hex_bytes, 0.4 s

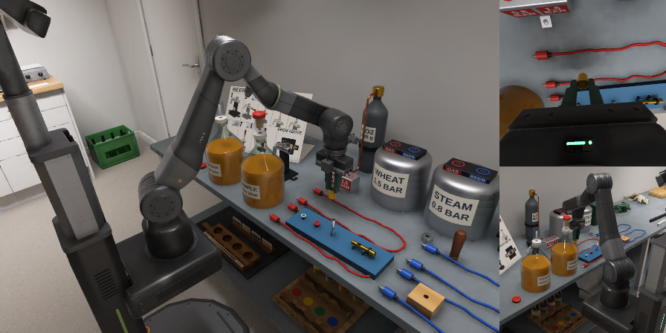R 228 614 908, 0 100 0, 64 0 -76, 21. Base. Camera 714, -4 49 87, 100 7 0

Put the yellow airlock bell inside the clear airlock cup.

78A4D045A80780579BD61800800800
